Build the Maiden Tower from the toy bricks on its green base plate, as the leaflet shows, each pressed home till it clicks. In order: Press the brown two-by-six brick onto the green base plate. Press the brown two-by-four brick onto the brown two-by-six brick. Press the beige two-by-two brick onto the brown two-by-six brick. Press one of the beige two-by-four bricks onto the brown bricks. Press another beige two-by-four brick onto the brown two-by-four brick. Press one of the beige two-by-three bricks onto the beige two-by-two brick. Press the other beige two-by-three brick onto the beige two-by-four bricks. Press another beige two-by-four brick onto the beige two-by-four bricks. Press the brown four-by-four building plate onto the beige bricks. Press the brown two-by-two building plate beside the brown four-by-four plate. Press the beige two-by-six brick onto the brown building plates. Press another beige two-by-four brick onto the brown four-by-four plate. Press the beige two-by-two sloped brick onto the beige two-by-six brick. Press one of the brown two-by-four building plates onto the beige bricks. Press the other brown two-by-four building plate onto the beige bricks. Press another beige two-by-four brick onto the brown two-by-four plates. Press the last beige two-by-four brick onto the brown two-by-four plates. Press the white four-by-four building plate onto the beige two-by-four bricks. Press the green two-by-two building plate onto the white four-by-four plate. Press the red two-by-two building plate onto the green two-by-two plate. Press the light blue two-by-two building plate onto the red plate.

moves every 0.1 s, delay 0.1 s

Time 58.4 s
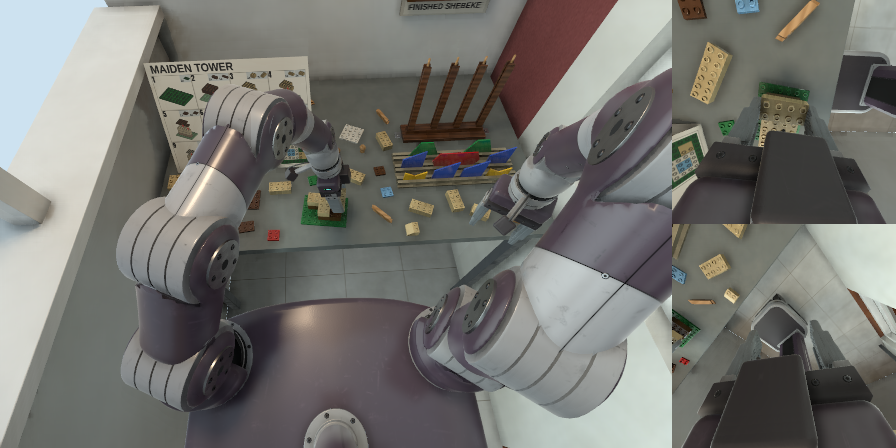C562 R579644320500600500585500448071e553537278 L500679361521598499493500400063e472572318

hold
hold
L498499499
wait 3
L497501499
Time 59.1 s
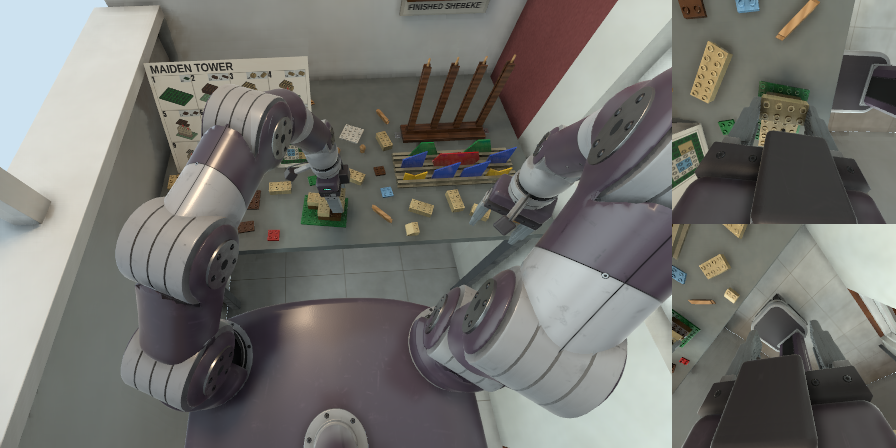C562 R579644320500600500585500448071e553537278 L500679361521598499493500400063e472571318

L494503500
L495505500
L498507499
L499509499
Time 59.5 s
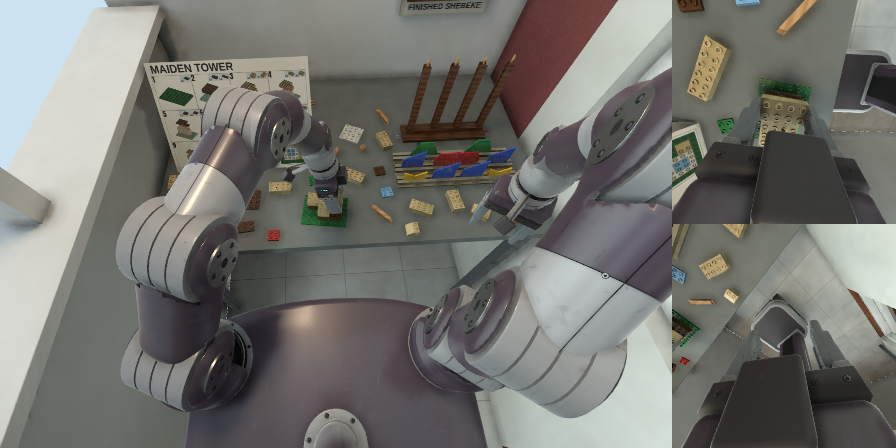C562 R579644320500600500585500448071e553537278 L498681361521598499493500400063e471572318

L499509499
L498508499
L498506499
L498504500
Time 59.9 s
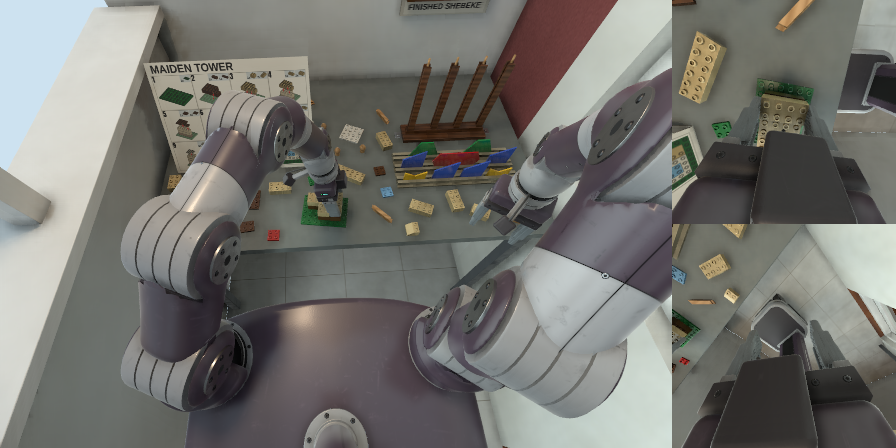C562 R579644320500600500585500448071e553537278 L498685361521598499493500400063e471575320

L499503500
L499504499
L499505499
L499508499500500501500
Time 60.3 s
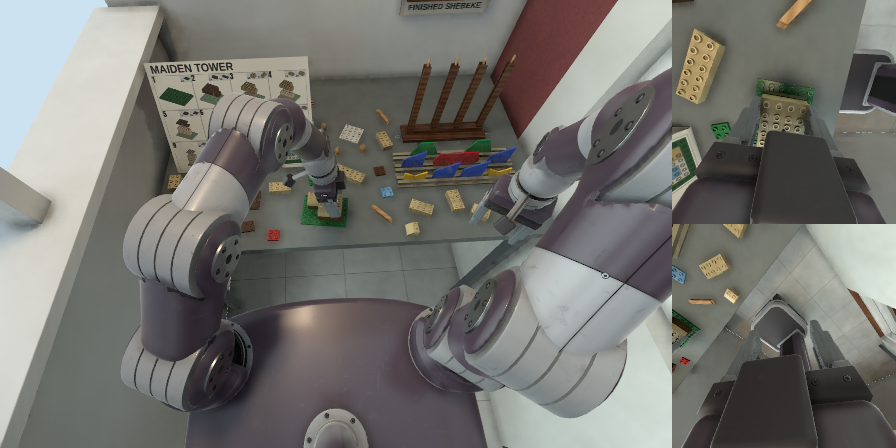C562 R579644320500600500585500448071e553537279 L498686362521598499493500400063e471576320

L499511499499500501500
L499513499
L499516499500500499500
L500516499502500499500
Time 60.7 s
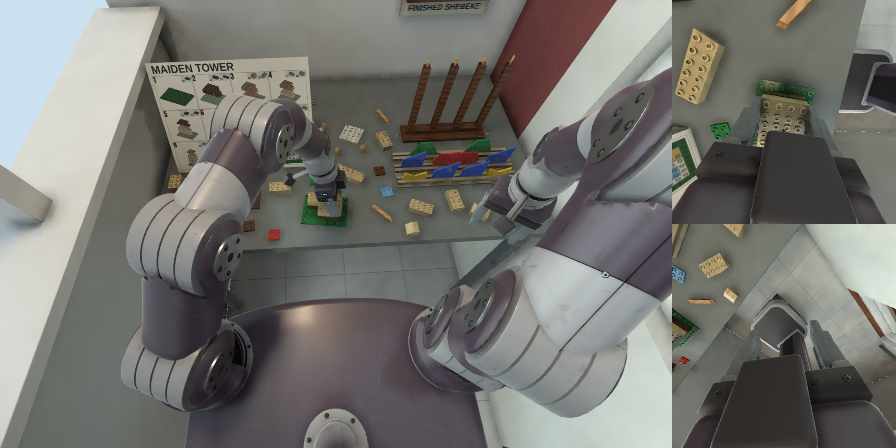C561 R579644321500600501585500448071e553537280 L498686363521598498493499400063e471577322

L499516499504499500500
R500500502
L499514499501500502500
L499509498499500502500
